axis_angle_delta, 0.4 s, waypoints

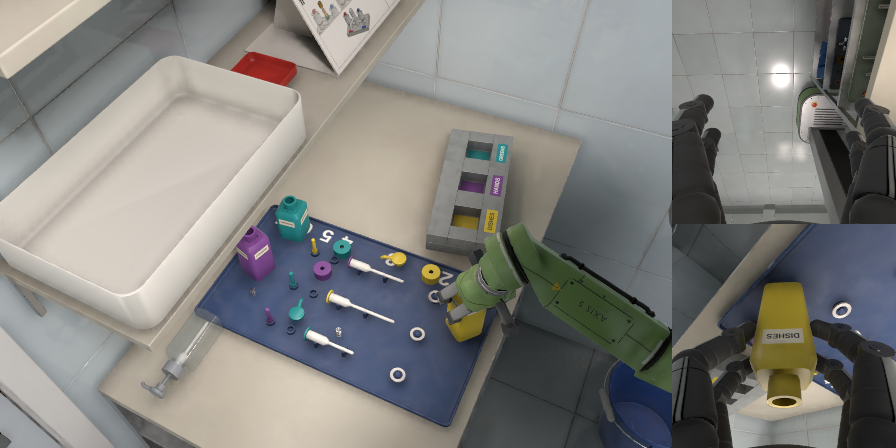R 341 -270 939, 26 -21 -94, 62 78 0, 46, tips 18 -31 146, 18 31 146, -18 31 146, -18 -31 146. L 468 360 1054, 0 0 -100, 0 -100 0, 126, tips 18 74 147, 18 -74 147, -18 -74 147, -18 74 147. Base. Camera 189 321 1873, 37 -52 -77, -86 -51 -7

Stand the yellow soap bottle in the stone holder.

right position: 0.3 -0.1 1.4; rotation: -0.51 0.76 0.39 0.6; gripper: 3.1; thumb: 0.0 1.1 -0.3; index: 0.0 -1.6 -0.4; middle: 0.0 -1.6 -0.4; ring: 0.0 1.6 -0.4
left position: 0.0 0.0 0.0; rotation: 0.28 -0.96 -0.02 0.1
base: 0.0 0.0 0.0
